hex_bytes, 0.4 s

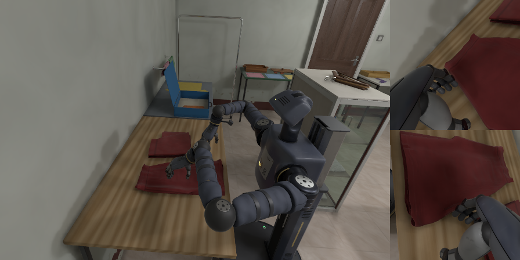R 136 720 1075, 20 95 23, -68 30 -66, 62, tips 15 9 124, 21 85 125, 4 86 125, -12 86 121, -28 88 109. L -46 699 777, 0 100 2, 96 1 -28, 62, tips 15 -8 124, 21 -85 125, 4 -85 125, -12 -86 121, -28 -88 109. Base. Camera 1607, 2 50 87, 100 -4 0

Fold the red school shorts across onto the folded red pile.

77C96F7026FB86EA365B78008008008008008008008008008008008008008008008098797FC81784E7A55A2800800800800800800800800800800800800800800800800800800
